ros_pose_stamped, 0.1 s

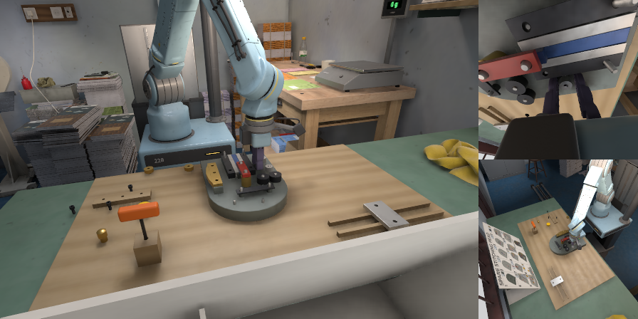R 469 211 53, 0 -2 -100, -100 0 0, 23. Camera 1021 46 349, -88 19 -44, 23 97 -4
pose: {position: {x: 0.4695, y: 0.2106, z: 0.0525}, orientation: {x: 0.707, y: -0.707, z: 0.004, w: 0.006}}
gripper: {position: 0.0227}

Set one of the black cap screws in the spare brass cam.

pose: {position: {x: 0.4707, y: 0.2099, z: 0.0645}, orientation: {x: 0.713, y: -0.701, z: 0.004, w: 0.006}}
